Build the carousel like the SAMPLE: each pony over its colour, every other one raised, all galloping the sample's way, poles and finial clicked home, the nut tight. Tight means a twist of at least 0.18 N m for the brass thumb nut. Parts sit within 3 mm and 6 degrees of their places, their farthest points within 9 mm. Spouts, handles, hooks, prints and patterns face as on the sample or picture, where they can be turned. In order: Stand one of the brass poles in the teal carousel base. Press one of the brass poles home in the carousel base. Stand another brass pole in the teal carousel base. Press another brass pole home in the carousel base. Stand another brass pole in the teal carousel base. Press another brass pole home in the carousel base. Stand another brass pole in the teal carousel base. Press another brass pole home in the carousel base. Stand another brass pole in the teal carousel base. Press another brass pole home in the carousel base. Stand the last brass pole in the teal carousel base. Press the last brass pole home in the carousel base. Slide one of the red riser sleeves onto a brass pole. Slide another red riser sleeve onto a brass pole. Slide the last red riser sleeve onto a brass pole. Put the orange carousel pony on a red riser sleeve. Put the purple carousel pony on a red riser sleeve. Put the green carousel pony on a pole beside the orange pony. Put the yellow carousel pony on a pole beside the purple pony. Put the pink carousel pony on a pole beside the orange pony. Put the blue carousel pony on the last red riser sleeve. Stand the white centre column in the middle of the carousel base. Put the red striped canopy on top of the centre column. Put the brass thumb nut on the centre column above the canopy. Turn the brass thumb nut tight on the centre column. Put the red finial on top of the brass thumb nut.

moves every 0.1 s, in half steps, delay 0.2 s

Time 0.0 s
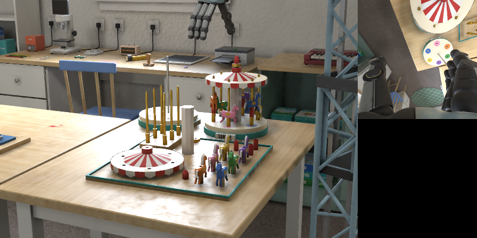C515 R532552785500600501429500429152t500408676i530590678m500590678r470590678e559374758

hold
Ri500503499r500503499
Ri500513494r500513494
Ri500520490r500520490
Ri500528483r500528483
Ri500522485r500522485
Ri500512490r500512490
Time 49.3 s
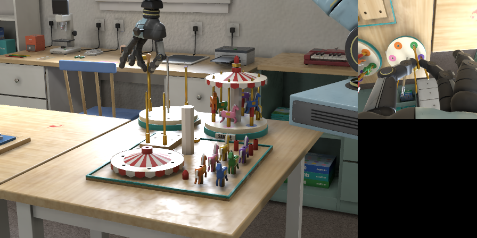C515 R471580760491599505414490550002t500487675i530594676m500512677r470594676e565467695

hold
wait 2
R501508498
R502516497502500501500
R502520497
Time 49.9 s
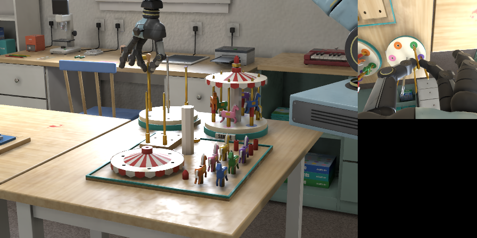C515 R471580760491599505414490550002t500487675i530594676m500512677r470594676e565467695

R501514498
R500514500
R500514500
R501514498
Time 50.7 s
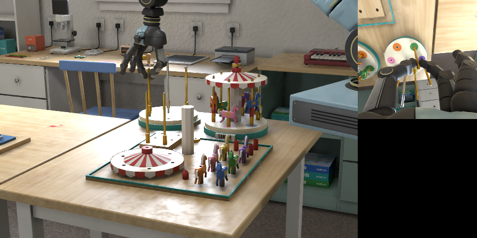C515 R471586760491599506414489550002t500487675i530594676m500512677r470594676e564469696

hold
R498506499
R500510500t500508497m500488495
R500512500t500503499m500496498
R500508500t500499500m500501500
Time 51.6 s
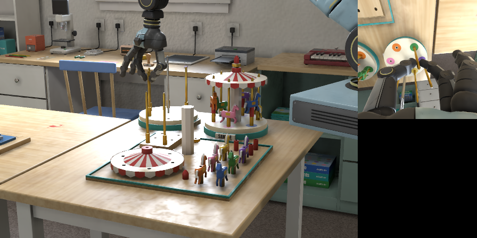C515 R471588760491599506414489550006t500486676i530594676m500514678r470594676e563469696

R500566500502500504500t500493500i500511495m500506500r500511494
R500584500504500505500t500493500i500516491r500517491
R500590500504500505500t500496500i500521488m500503500r500517490
R500578500i500519487r500515490
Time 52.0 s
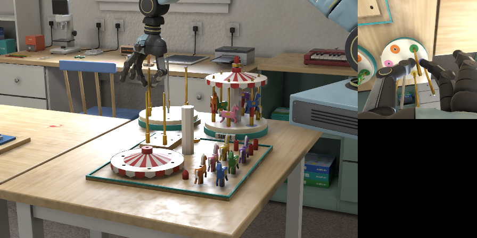C515 R471595760489599506414487550011t500482676i530597675m500517678r470597675e562472698

R501560498i500514490r500513491
R500540500500500503500i500508493r500510493
R500530500r500507494
R501528498i500502498
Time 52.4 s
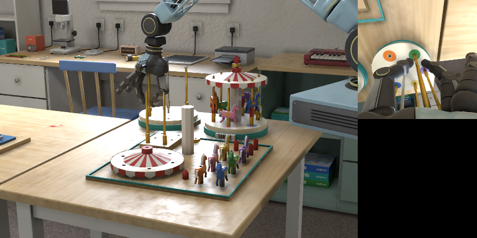C515 R471612760487599508414485550018t500478676i530620661m500520678r470617663e559478701

R501528498r500502498
R501534498r500505496
R502534501r500505496
Ri500501500
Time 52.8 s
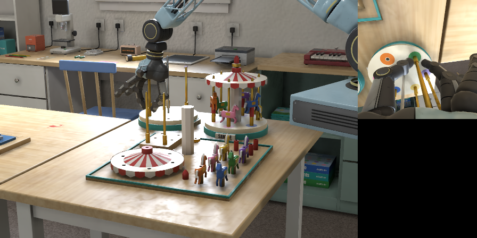C515 R471615760485599509415483549018t500478676i530624657m500520678r470620661e558480701

hold
R503534500
R503532500
R503518500
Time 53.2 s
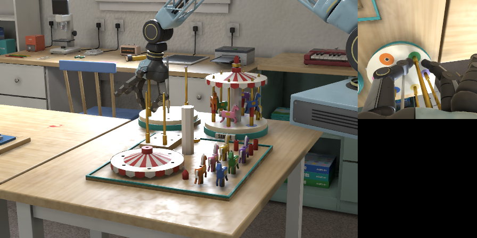C515 R471615760485598509415482549019t500478676i530625656m500520678r470624658e558480701

R503500500
R502468501
R500434500t500499500m500501500
R499422502498500499500
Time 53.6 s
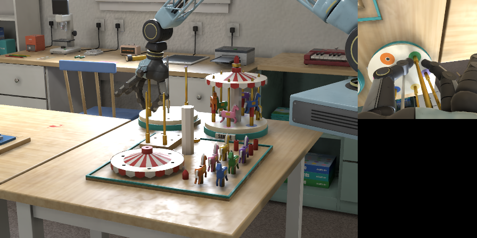C515 R471615760486599509415483549019t500478676i530625657m500520678r470623658e558479701

R498436496498498499500
R490448480498492499500
R483446458498486499500
R481444431500476497500
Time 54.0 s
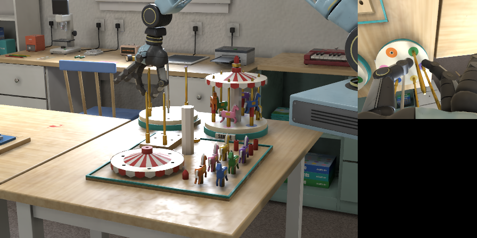C515 R471601759486599508414484549020t500477676i530625657m500521678r470623658e562473698

R482450413500470497500
R487458399498466496500
R491462394498466496500
R494468392498466496500
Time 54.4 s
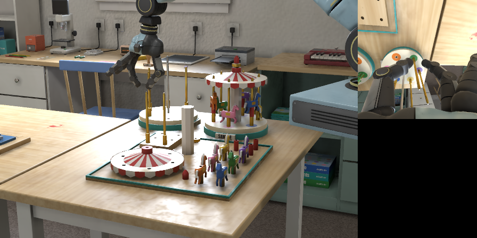C515 R467591745486599505407485533020t500477676i530625657m500521678r470623658e564466693

R497470392498468496500
R502472388498470496500
R506474386498472496500e519464464
R515476385500476497500
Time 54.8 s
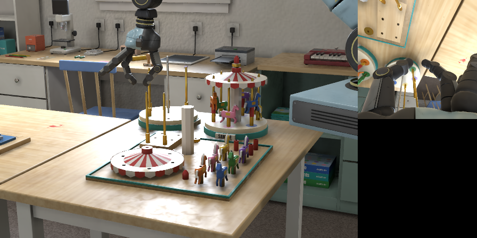C515 R466584723488599502401488510020t500477676i530625657m500521678r470623658e567458684

R521478386500478497500
R525482397498486499500
R527486416498492499500
R526490444
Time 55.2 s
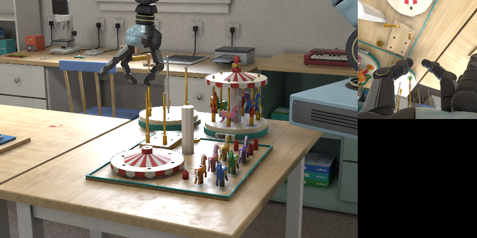C515 R470579699489599500401489493020t500477676i530625657m500521678r470623658e571450675

R518494466
R509498484
R504500495
hold
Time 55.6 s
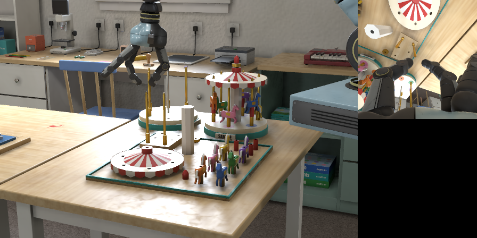C515 R474578688489599500401489491020t500477676i530625657m500521678r470623658e575444669

hold
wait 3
R500516500
R500534500
R500554500
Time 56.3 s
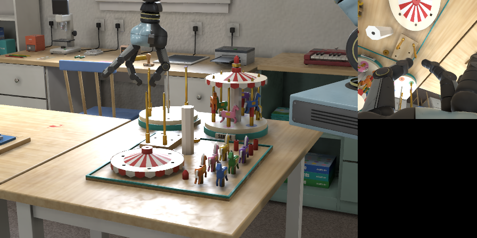C515 R474578688490599499401490492020t500477676i530625657m500521678r470623658e575444669

R500558500t500502500m500499500
R503550500t500505500m500496500
R502534501
R501516498t500505500m500496500
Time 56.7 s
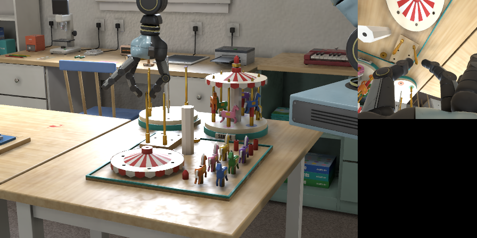C515 R474588688490599499401490492019t500478676i530625657m500520678r470623658e571447671

R500504500t500505500m500496500
Rt500505500m500496500
Rt500505500m500496500
R500500500t500505500m500496500
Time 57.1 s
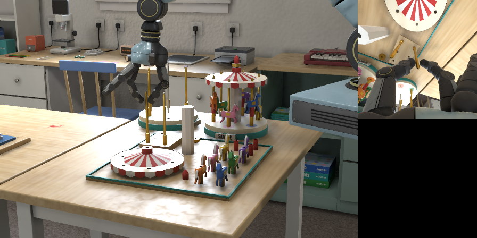C515 R474591688490599499401490492009t500484676i530625657m500515678r470623658e569449672

R500498500t500502499m500497499r500501499
R500486500t500505497i500496503m500490496r500498501
R499472502t500509495i500493506m500484492r500494505
R496458509500498500500t500510495i500493506m500483492r500492507
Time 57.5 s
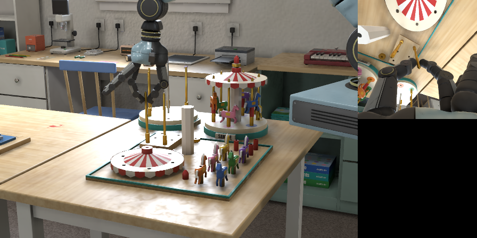C515 R474591688490599499401490492005t500486676i530625657m500514678r470623659e569449672

R492456524500496500500t500511496i500492506r500493505
R494460560498492499500i500492506r500494504
R497466592498486499500i500492506r500495503
R504476617500482500500i500492505r500493504
